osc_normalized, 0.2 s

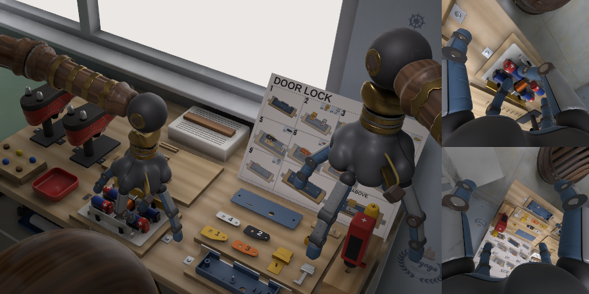R 594 -228 345, 0 0 -100, 0 100 0, 195, tips 0 -110 179, 109 0 179, 0 109 179, -109 0 179. L 502 246 69, -9 9 -99, -97 -24 7, 22, tips 0 21 178, 117 0 176, 0 -21 178, -118 0 176. Base. Camera -8 -479 936, 58 54 -61, 70 -71 5

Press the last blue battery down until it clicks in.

[0.000, -0.002, 0.000, 0.000, 0.000, 0.000, -1.00, 0.000, 0.000, 0.000, 0.000, 0.000, 0.000, 0.000, 0.000, 0.000, 0.000, 0.000, 0.000, -0.004, -0.004, 0.070, -0.122, -0.121, 0.000, 0.74, 0.000, 0.007, -0.001, 0.075, 0.000, -0.049, 0.000, 0.000, 0.000, -0.089, 0.000, -0.062, 0.000, 0.000, 0.000]
